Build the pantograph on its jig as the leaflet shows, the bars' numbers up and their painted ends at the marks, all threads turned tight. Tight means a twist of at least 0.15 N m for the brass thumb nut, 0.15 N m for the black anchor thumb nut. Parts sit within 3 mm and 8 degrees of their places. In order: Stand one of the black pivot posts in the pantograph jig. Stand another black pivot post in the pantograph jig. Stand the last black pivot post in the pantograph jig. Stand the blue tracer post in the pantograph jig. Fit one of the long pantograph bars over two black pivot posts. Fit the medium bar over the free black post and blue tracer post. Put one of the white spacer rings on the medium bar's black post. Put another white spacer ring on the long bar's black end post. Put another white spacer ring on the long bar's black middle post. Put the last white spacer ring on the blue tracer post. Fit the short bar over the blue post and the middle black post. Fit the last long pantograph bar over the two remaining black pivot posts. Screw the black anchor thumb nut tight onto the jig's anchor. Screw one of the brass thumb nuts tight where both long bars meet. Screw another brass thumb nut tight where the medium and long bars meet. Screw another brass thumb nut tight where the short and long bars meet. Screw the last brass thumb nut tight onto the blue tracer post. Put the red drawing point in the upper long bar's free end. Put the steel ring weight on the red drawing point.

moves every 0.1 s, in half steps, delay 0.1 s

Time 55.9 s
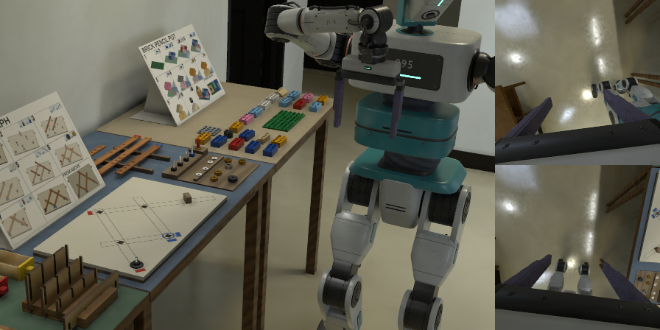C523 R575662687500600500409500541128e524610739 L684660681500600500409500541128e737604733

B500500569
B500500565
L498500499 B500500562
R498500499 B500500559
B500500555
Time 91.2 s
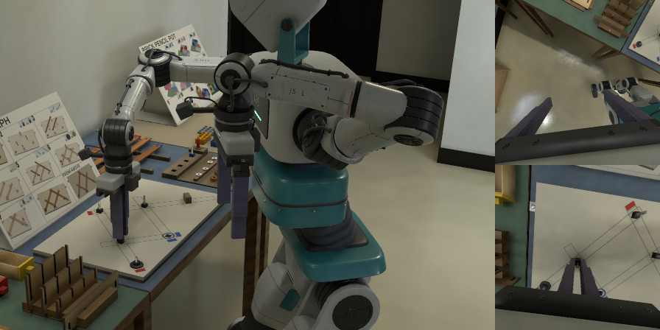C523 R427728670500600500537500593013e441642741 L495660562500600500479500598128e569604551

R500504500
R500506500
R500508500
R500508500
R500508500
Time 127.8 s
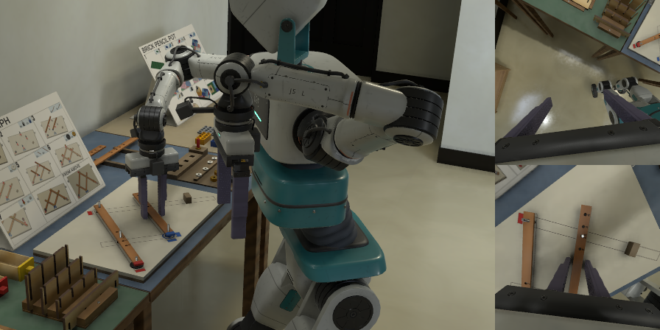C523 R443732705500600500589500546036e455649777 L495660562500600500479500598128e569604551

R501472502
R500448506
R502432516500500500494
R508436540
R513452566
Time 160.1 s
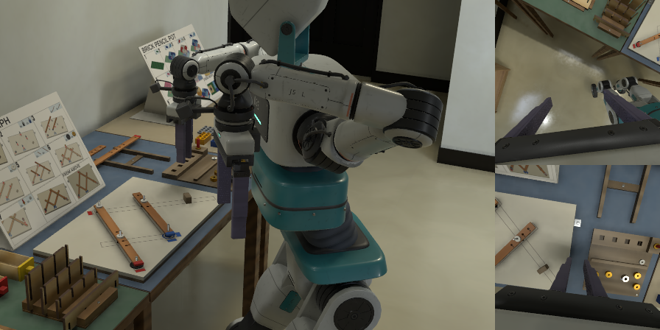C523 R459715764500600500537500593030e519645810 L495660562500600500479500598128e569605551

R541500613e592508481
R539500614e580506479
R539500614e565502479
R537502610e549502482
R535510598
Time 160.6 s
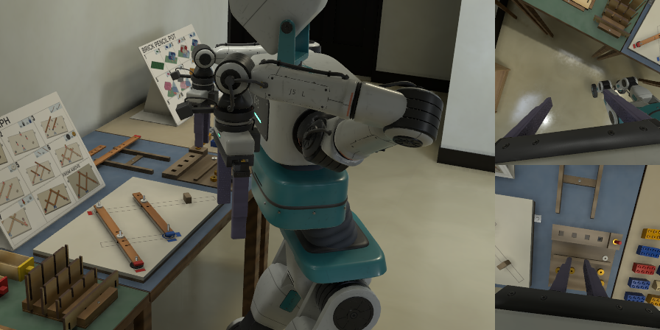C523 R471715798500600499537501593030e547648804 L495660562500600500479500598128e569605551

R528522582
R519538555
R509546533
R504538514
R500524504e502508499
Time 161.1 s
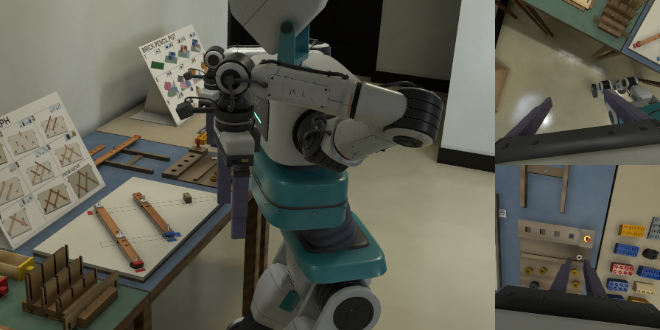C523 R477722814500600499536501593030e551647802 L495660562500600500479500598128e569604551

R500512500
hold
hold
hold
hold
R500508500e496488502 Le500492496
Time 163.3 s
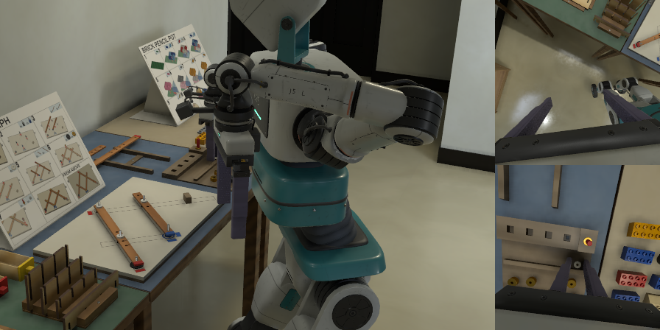C523 R477735815500600500536500593030e548648803 L495660562500600500479500598128e569603551

hold
R500500500500500500470
hold
hold
hold
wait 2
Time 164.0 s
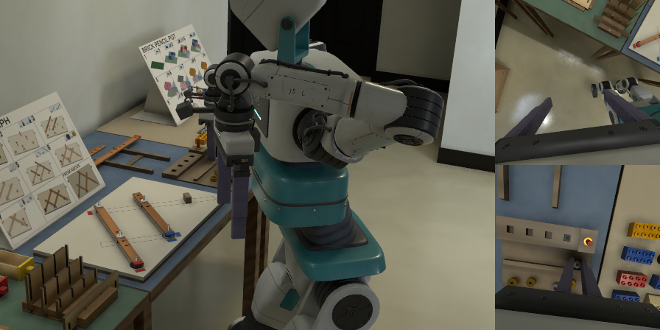C523 R477735815500600500536500593017e548648803 L495660562500600500479500598128e569603551

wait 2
R500486500
R499468498e507500497
R495446489e507500497
R490428476
R480428452
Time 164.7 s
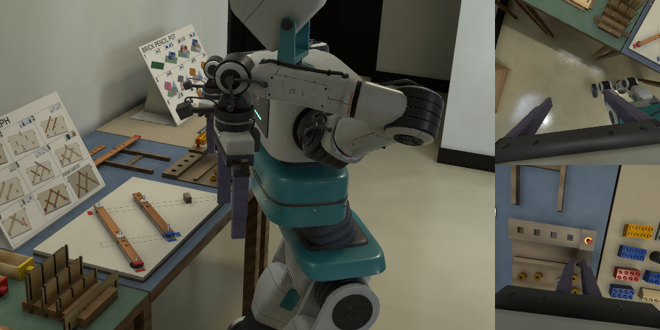C523 R476726813500600500537500593017e550647803 L495660562500600500479500598128e569604551

R470442424
R459468402e459498517
R454488389e439502521
R451498384e420500522
R453500381e409498521
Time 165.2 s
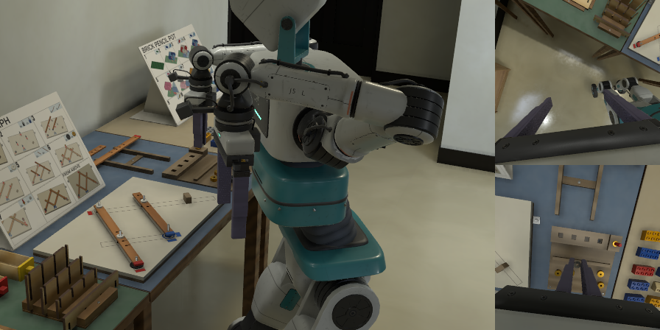C523 R466716789500600501537499593017e541646806 L495659562500600500479500598128e569603551

R454500380
R456500380
R462500377
R468500377
R474500376
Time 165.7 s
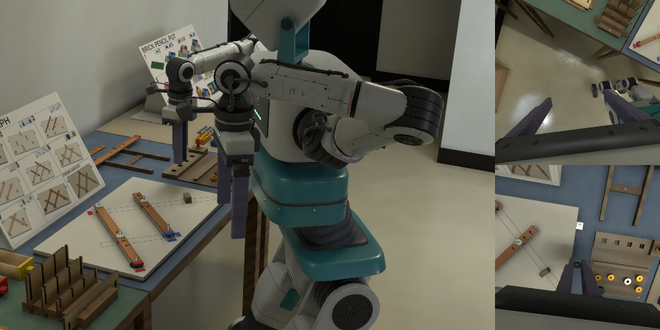C523 R455716757500600501536499593017e511643809 L495660562500600500479500598128e569603551

R480500374
R488500373e368484443
R494500372e372480428
R500500374
R504500375
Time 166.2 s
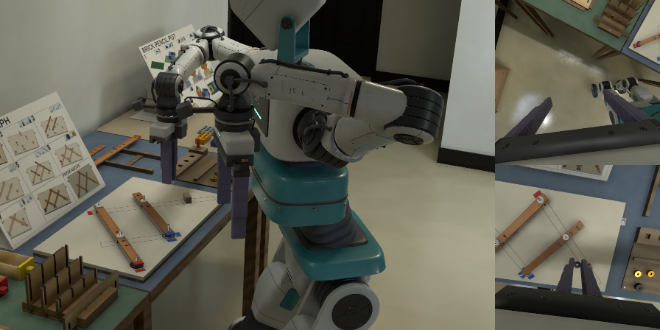C523 R451716722500600501536499593017e474638796 L495660562500600500479500598128e569603551

R508500373
R509500375
R506500385e433496387
R507504402e453494403
R505518429e471506430
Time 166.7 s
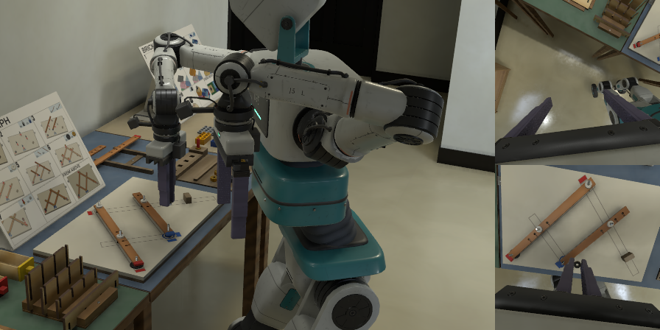C523 R453716689500600501536499593017e448637766 L495660562500600500479500598128e569603551

R502532454e483522455
R499532477
R500524494
hold
R498504501
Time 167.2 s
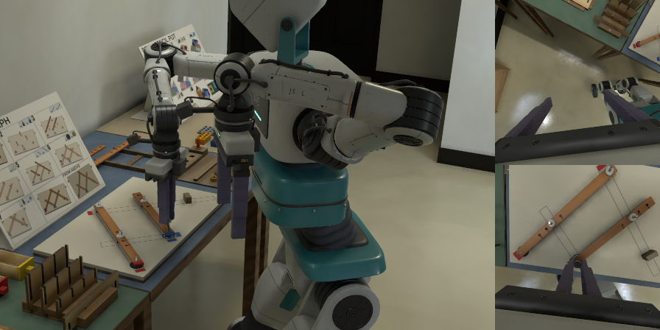C523 R454723680500600500536500593017e443641754 L495660562500600500479500598128e569604551

hold
hold
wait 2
R500500500501500502500
R500502500499500503500
R500504500
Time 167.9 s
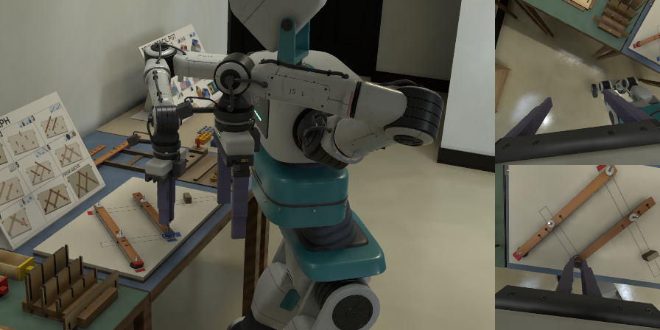C523 R454723680499600500536500593017e443641754 L495660562500600500479500598128e569604551

R500506500
R500508500
R500510500
R500510500
R500510500
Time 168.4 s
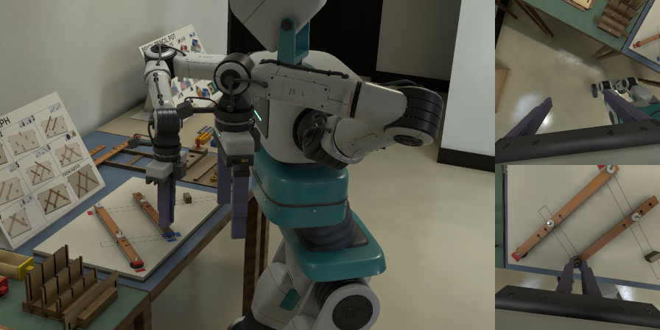C523 R454725680499600499536501593017e443642754 L495660562500600500479500598128e569604551

R500510500
R500510500
R500510500
R500508500
R500508500
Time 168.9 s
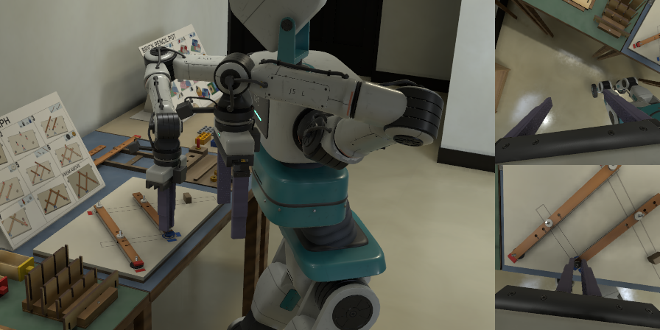C523 R454728681499600499536501593017e443644754 L495660562500600500479500598128e569604551

R499508498
hold
R500500500
hold
hold
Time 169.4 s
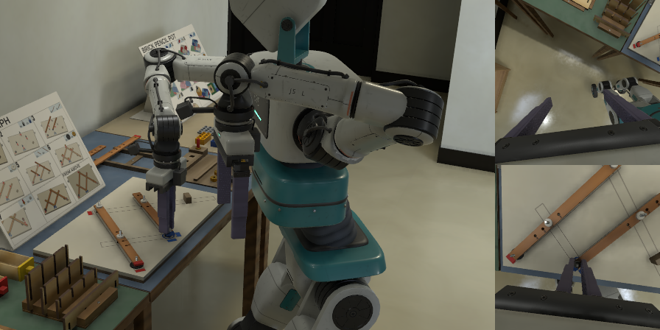C523 R454729680499600499536501593017e443644753 L495660562500600500479500598128e569604551

R500500500500500500513
hold
hold
hold
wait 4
R500492500
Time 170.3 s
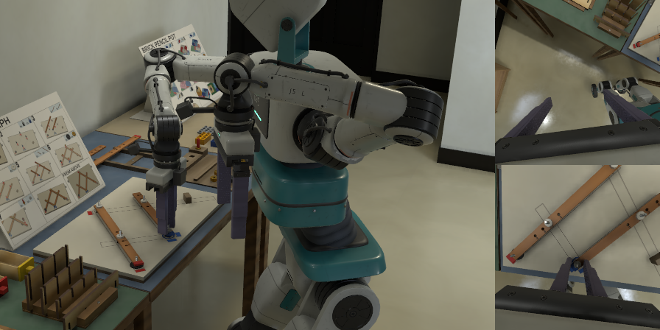C523 R454729680499600499536501593030e443644753 L495660562500600500479500598128e569604551

R500480500
R498462501
R500450500
R500450500e501466502
R500458500
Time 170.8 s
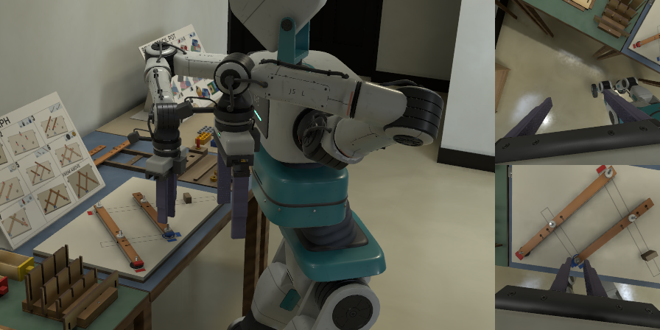C523 R454720680499600499536501593030e444641754 L495660562500600500479500598128e569604551

R500470500
R500482500
hold
R500498500
hold
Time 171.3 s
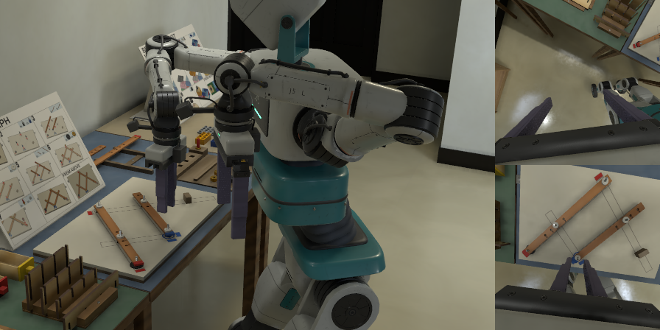C523 R454714680499600499536501593030e444636755 L495660562500600500479500598128e569603551

hold
B503500505
B513500519
B525501537
L497502497 B534502550
B536502555
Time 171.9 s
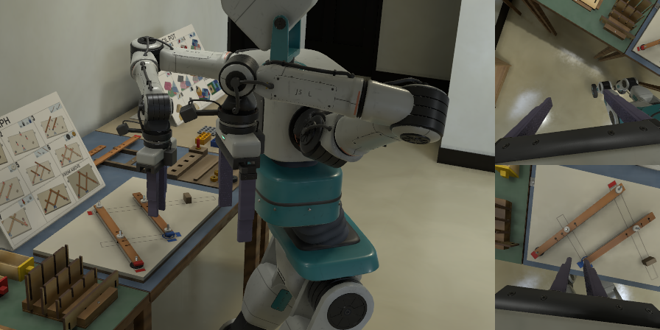C523 R447714672499600499529501596030e434636748 L497659557500600500471500596128e571603551

L502500499 B533501550
B524501537
B512500518
hold
L501498504
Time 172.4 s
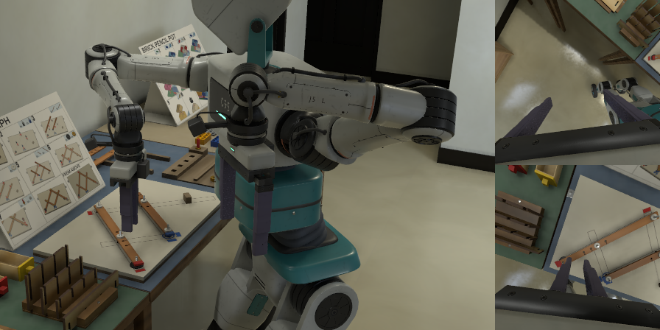C523 R435714655499600499516501599030e410636725 L501660548500600500459500591128e576603552

hold
hold
hold
L502500500
hold
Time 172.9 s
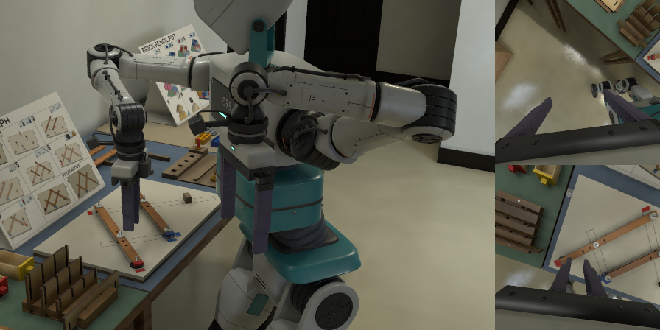C523 R436714656499600499516501599030e411636726 L501660549500600500459500591128e575603553

hold
R496500513500498500506
R491500528500494500500
R484500554500488500500
R478502579500482500500
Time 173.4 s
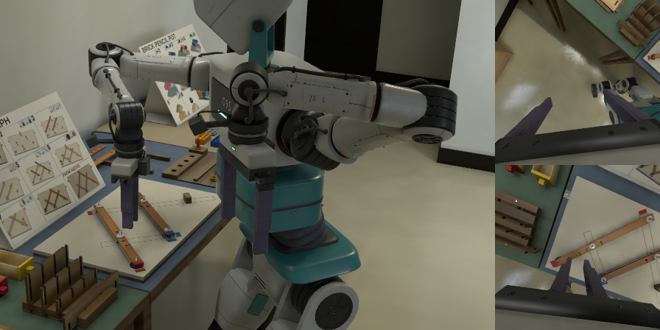C523 R434714662499600499511501599035e412636734 L501660549500600500459500591128e575603553

R472502601500478500500
R467502614502474500500
R466502620502472500500e566500626
R470502622502474500500e580502621
R474500621502474500500
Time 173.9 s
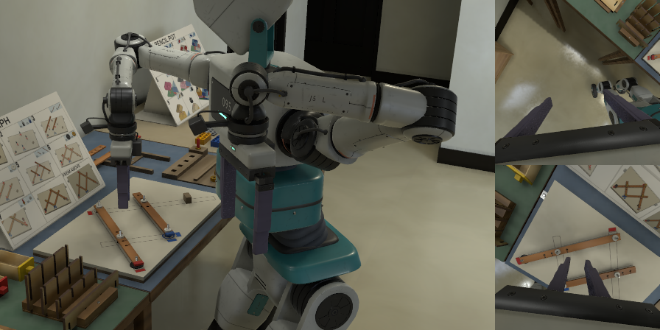C523 R426714689500600498490502599036e423637761 L501660549500600500459500591128e575603553

R477502624502472502500
R479502626502472502500
R483500625502472500500
R489500624502472500500e621518559
R493500625502474502500e618522543
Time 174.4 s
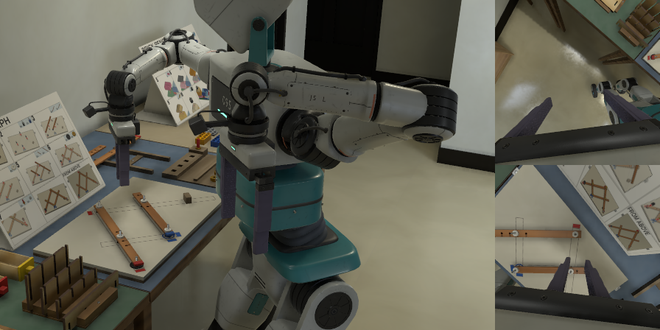C523 R421715723500600498465502594036e453640789 L501660549500600500459500591128e576603552

R497500625502474502500e611520530
R499500626502472500500e599512518
R497500627502472500500e587510510
R493500625504472501500e568506504
R481500624504472501500e541504500
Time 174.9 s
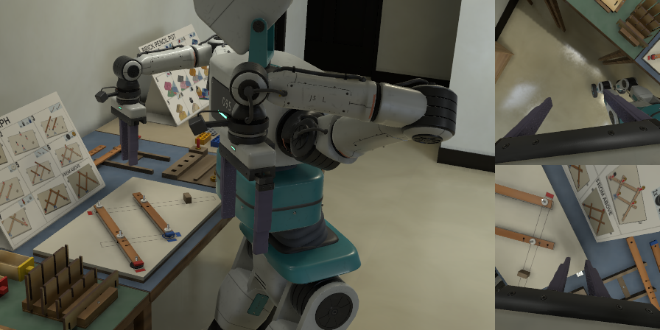C523 R420715757500600498442501582036e483645797 L501659549500600500459500591128e575603553

R466500622502470500500
R450500615502470500500
R435500608502470502500
R421500598502470502500e434498496
R409500590502472502500e417498491
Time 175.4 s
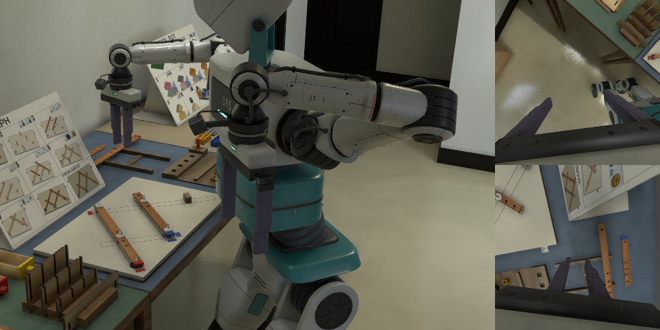C523 R409715789500600498422501562036e485644797 L501660549500600500459500591128e576603552

R402498584502472502500e401490484
R401500578504472501500
R409510568505476503500
R421524556503480504500
R444540539502486502500
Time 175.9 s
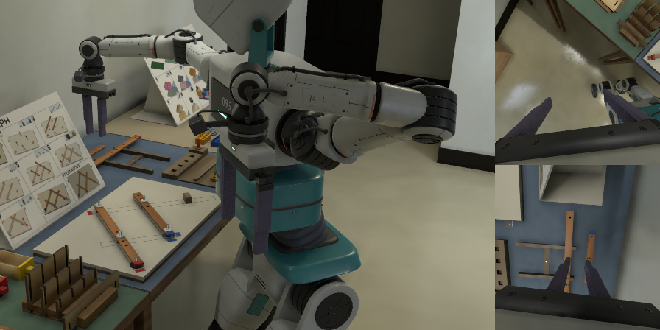C523 R385716810501600498409501542036e459641791 L501660549500600500459500591128e575603553

R465550521504492501500
R481542510
R490526502
R496512499
R498504498
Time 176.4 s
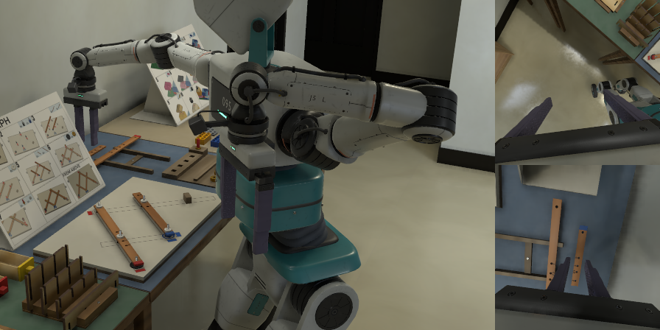C523 R379726814501600500407501537036e445642784 L501660549500600500459500591128e575603553

hold
R498500500
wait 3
R498508500
R496516501
R496526501
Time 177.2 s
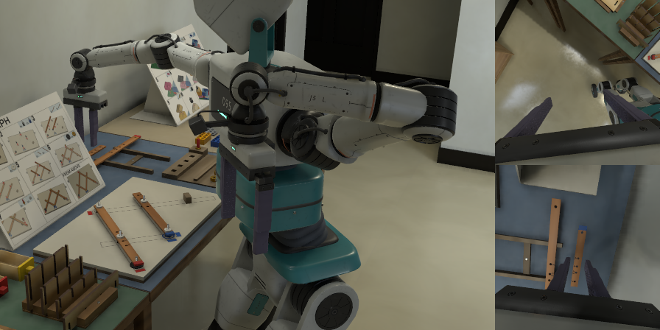C523 R378727814500600500407500537036e445642784 L501660549500600500459500591128e575603553

R498532500
R498528500
R500516502
R500506500
R500502500
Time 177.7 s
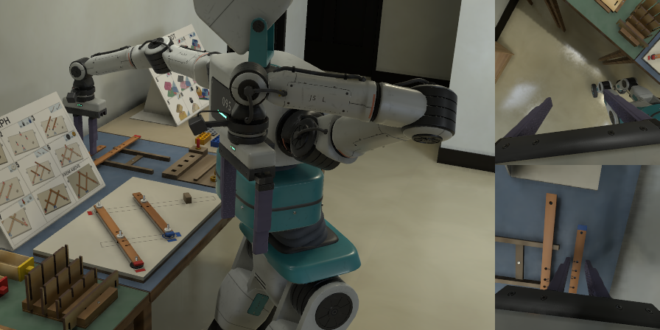C523 R378734815500600500407500537036e441644781 L501660549500600500459500591128e575603553

hold
hold
hold
R500504500
R500510500
R500512500
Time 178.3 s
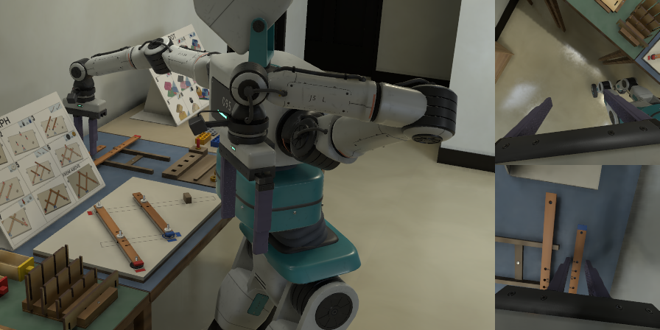C523 R378734815500600500407500537036e441645781 L501660549500600500459500591128e575603553

R500510500
R500506500
hold
hold
R500500500500500500464
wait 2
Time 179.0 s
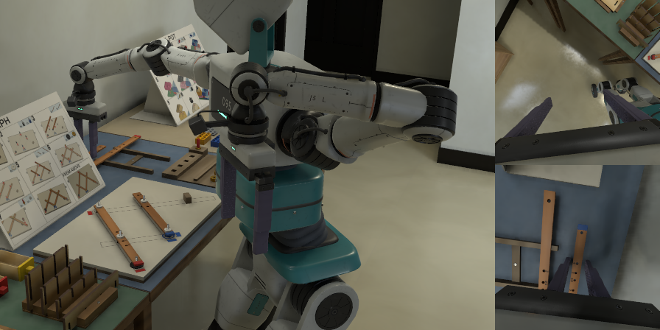C523 R378736815500600500407500537036e441646781 L501660549500600500459500591128e575603553

hold
hold
hold
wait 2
R500486500
R500470500
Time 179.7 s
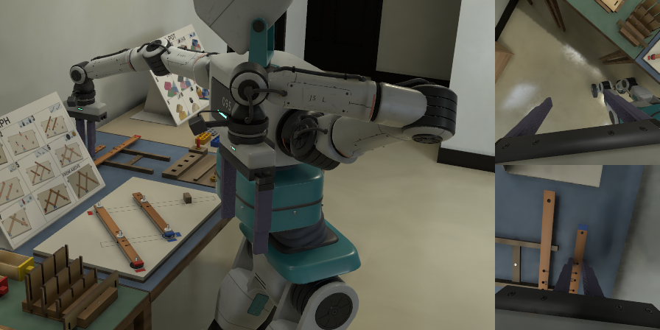C523 R378736815500600500407500537022e441646781 L501660549500600500459500591128e575603553

R502446500
R504426497
R515414493500498500500
R528412487
R550420476498496498500
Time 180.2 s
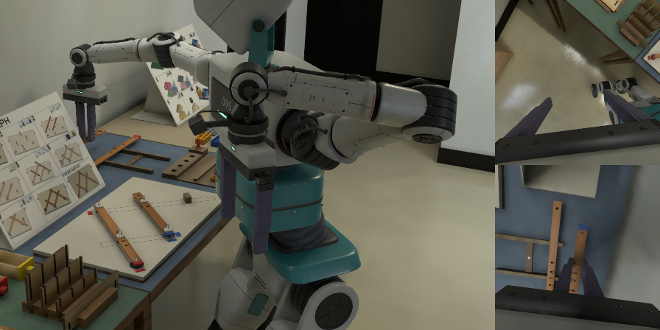C523 R379721814500600501407500536022e448641786 L501660549500600500459500591128e575603553

R571434464498494498500e588514536
R592458456498494498500e602528534
R606478449498494498500
R611492440498490498500
R607500431497484496500
